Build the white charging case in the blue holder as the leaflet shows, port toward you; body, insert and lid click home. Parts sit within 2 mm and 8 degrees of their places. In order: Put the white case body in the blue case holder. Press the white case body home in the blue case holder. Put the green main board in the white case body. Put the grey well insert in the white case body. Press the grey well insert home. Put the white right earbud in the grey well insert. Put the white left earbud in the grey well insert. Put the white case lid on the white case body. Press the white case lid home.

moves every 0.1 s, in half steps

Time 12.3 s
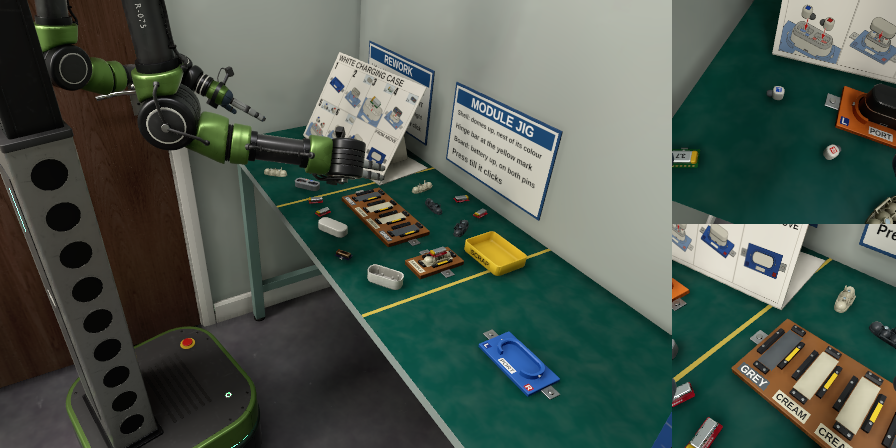C533 R509652536536554576593487465126t500425646i512574647m488574647e424594477 L432652630559567546566492425126t500575645i512426647m488426647e342592548

R498498499 L498498499
R498486483497506503500
R501466459493514511500
R502444432485532517500
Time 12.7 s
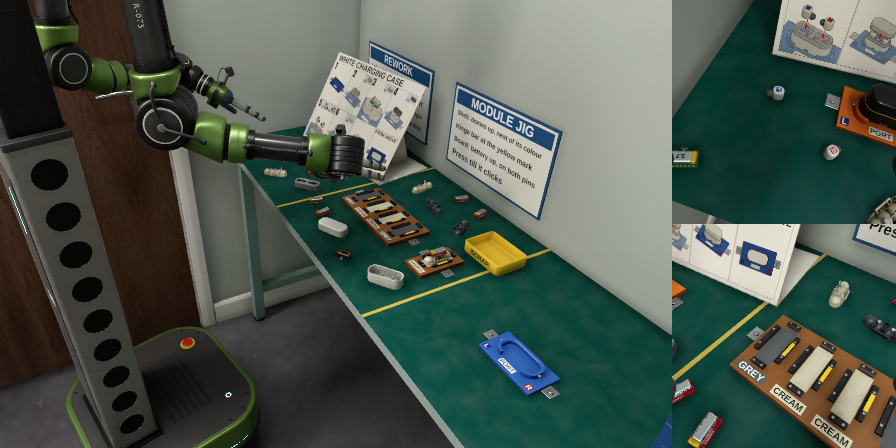C533 R510649533538556573591489461126t500425646i512574647m488574647e422594477 L432652630559567545566492425126t500575645i512426647m488426647e342592548

R504426412478550521500
R501418399475568524500
R503412393479580523500
R503410391487584525500 L498500499
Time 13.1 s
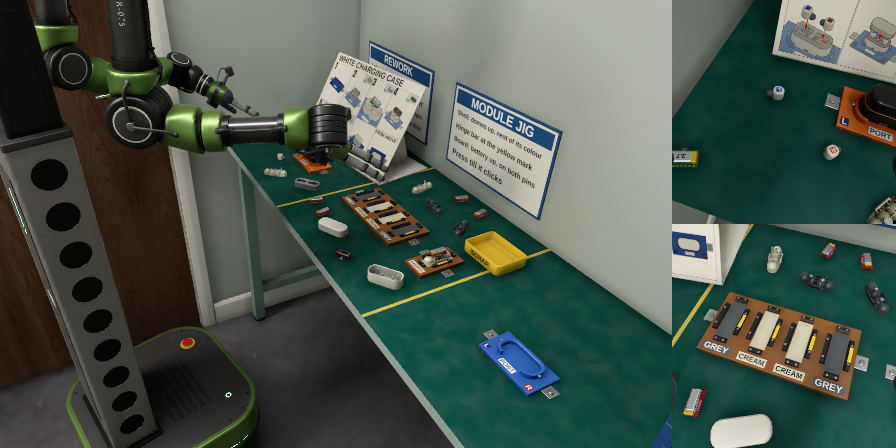C533 R511637516552570549573493432126t500425646i512574647m488574647e410593477 L431652630559567545566492425126t500575645i512426647m488426647e342592548

R506410390494586529500
R508410388498586531500
R509408386498584531500
R508412390497576524500
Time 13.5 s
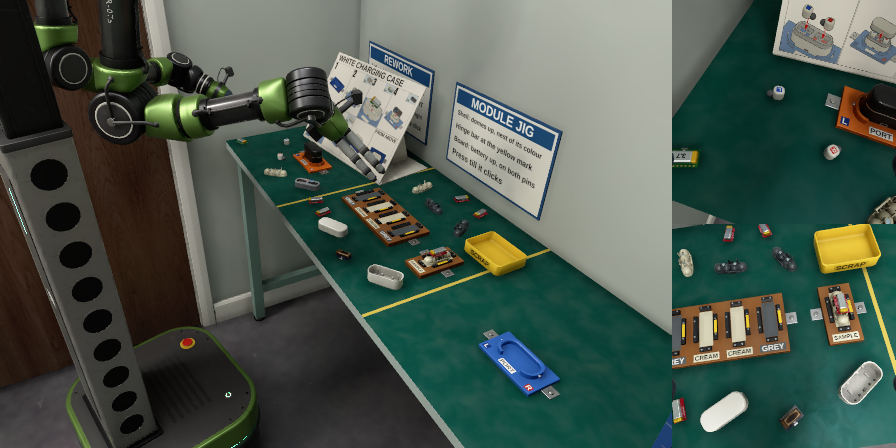C533 R513623498556580521535500406126t500425646i512574647m488574647e403592479 L431652630559567545566492425126t500575645i512426647m488426647e342592548

R504420402498562514500
R502442426498542506500
R500466456498522501500
hold
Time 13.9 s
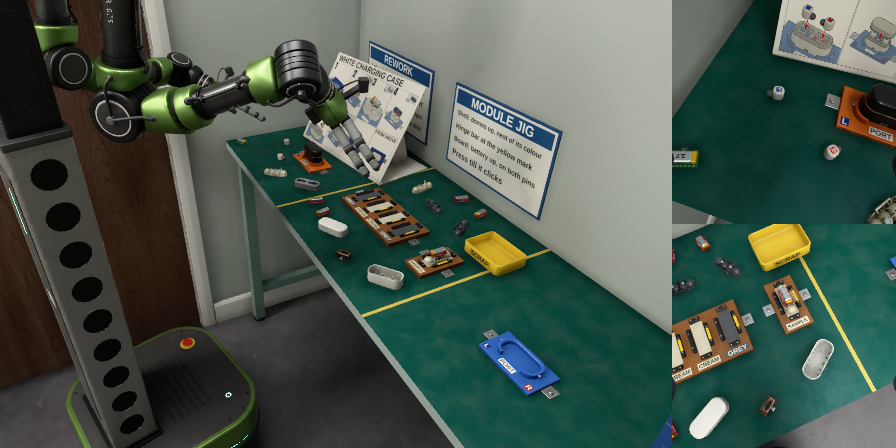C533 R513614486555583508513500401126t500425646i512574647m488574647e403592481 L431652630559567545566492425126t500575645i512426647m488426647e342592548

hold
hold
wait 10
B501499501
B505493505
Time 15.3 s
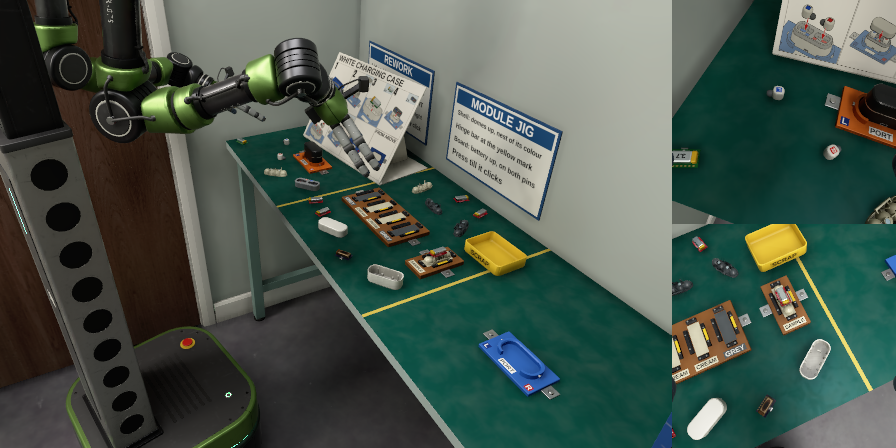C533 R513614486555583507513500401126t500425646i512574647m488574647e404592481 L431652630559567546566492425126t500575645i512426647m488426647e342592548

B512483513
B521472522
B529462530
B535454536
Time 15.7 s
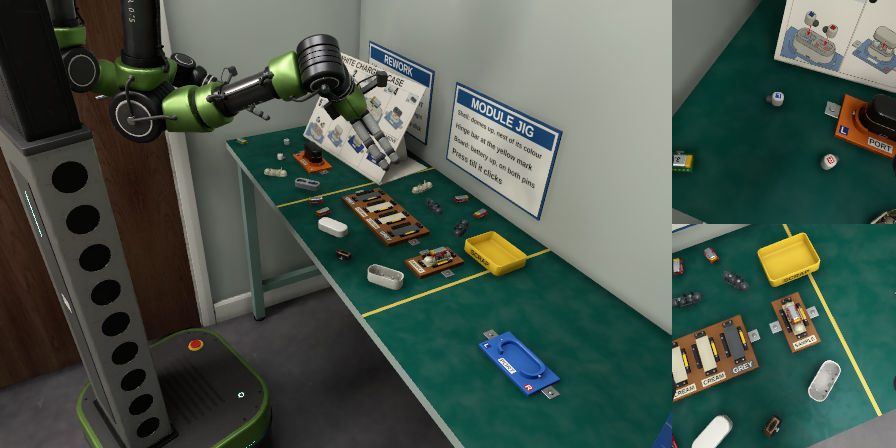C533 R525613491556583510518500402126t500425646i512574647m488574647e418592480 L435652631557566549570492429126t500575645i512426647m488426647e352592544

B539450539
B540450540
B538452539
B534456535
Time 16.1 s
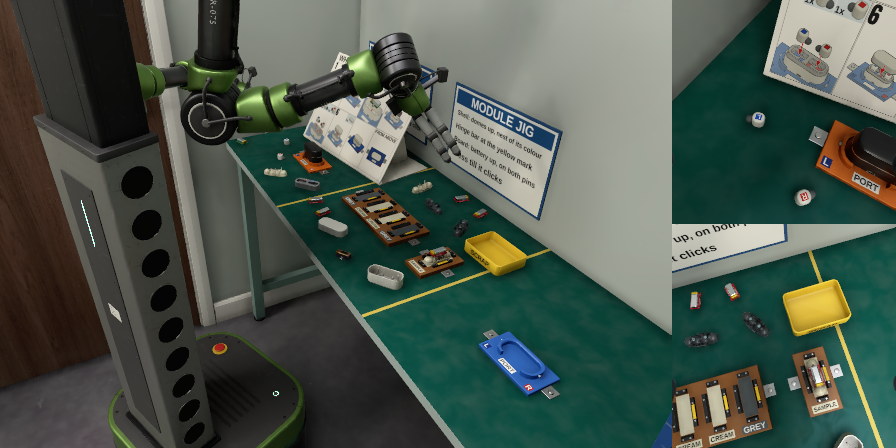C533 R554614504553583516529500404126t500425646i512574647m488574647e446592480 L449652632550567555578493438126t500575645i512426647m488426647e374592537

B528464529
B521473522
B512484514
hold
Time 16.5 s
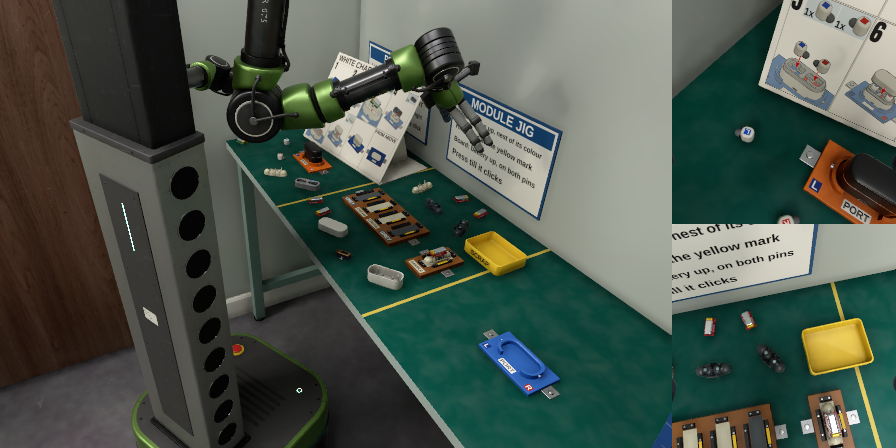C533 R569614513552583520536500407126t500425646i512574647m488574647e462592482 L455652634546567558582493443126t500575645i512426647m488426647e387592533

hold
hold
hold
hold
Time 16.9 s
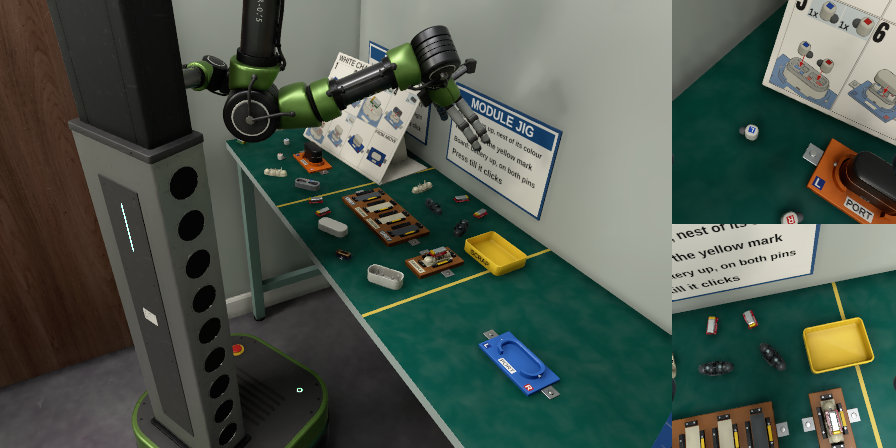C533 R567613513552583520536500407126t500425646i512574647m488574647e462592482 L453652634547566558582492443126t500575645i512426647m488426647e387592533

hold
hold
hold
hold
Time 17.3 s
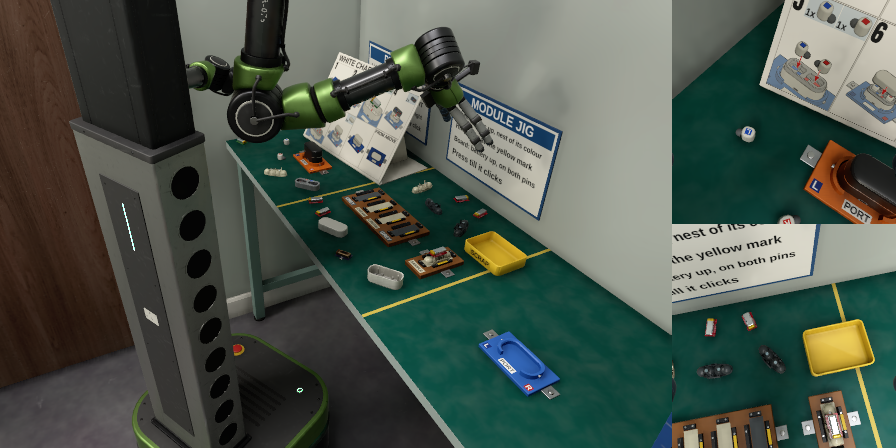C533 R569614513552583520536500407126t500425646i512574647m488574647e463592482 L455652634546567558582492443126t500575645i512426647m488426647e387592533

hold
R493522487488490498500t500506500i500494500m500494500 L489476482501500507500
R496552475475480495500t500512500i500488500m500488500 L486456467499500518500
R503584463457464490500i500489500m500489500 L484434450500500532500
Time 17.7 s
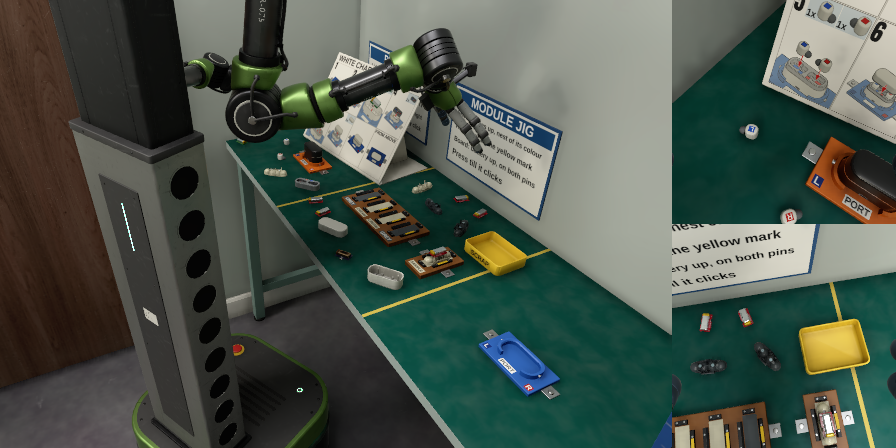C533 R568617512552583518539495408120t500431646i512568647m488568647e463592482 L453650633544568558582495443126t500575645i512426647m488426647e386592531

R510602457444452485500t500511499i500490499m500490499 L484424443501498544500
R515606458438442476500t500511500i500489500m500489500 L472420439505490549500
R513602461435434473500t500511500i500489500m500489500 L458418435511478545500
R504594463436428471500t500512500i500488500m500488500 L434416433517466530500
